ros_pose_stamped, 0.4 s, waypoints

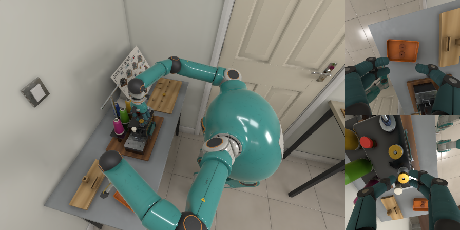R 495 89 190, 0 0 -100, -99 16 0, 27, tips 0 -23 146, 12 22 146, -12 22 146. L 422 433 170, 1 1 -100, 98 -21 0, 50, tips 0 34 131, 12 -33 132, -12 -33 132. Base. Camera 179 618 918, 17 -64 -75, -95 -30 4
right_pose: {position: {x: 0.4953, y: 0.0894, z: 0.1902}, orientation: {x: -0.648, y: 0.762, z: -0.002, w: 0.000}}
right_gripper: {position: 0.0271}
right_thumb: {thumb_x: 0.0000, thumb_y: -0.0226, thumb_z: 0.1456}
right_index: {index_x: 0.0115, index_y: 0.0215, index_z: 0.1463}
right_middle: {middle_x: -0.0115, middle_y: 0.0217, middle_z: 0.1464}
left_pose: {position: {x: 0.4222, y: 0.4328, z: 0.1697}, orientation: {x: -0.779, y: -0.627, z: -0.004, w: 0.001}}
left_gripper: {position: 0.0496}
left_thumb: {thumb_x: 0.0000, thumb_y: 0.0339, thumb_z: 0.1306}
left_index: {index_x: 0.0115, index_y: -0.0329, index_z: 0.1316}
left_middle: {middle_x: -0.0115, middle_y: -0.0327, middle_z: 0.1320}
base: {forward: 0.0000, left: 0.0000, turn_left: 0.000}

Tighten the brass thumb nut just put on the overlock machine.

right_pose: {position: {x: 0.4958, y: 0.0906, z: 0.1902}, orientation: {x: -0.913, y: 0.409, z: -0.003, w: 0.002}}
right_gripper: {position: 0.0269}
right_thumb: {thumb_x: 0.0000, thumb_y: -0.0228, thumb_z: 0.1455}
right_index: {index_x: 0.0115, index_y: 0.0213, index_z: 0.1463}
right_middle: {middle_x: -0.0115, middle_y: 0.0221, middle_z: 0.1464}
left_pose: {position: {x: 0.4214, y: 0.4323, z: 0.1708}, orientation: {x: -0.778, y: -0.629, z: -0.005, w: 0.001}}
left_gripper: {position: 0.0487}
left_thumb: {thumb_x: 0.0000, thumb_y: 0.0338, thumb_z: 0.1306}
left_index: {index_x: 0.0115, index_y: -0.0329, index_z: 0.1313}
left_middle: {middle_x: -0.0115, middle_y: -0.0324, middle_z: 0.1313}
base: {forward: -0.0003, left: 0.0001, turn_left: 0.000}
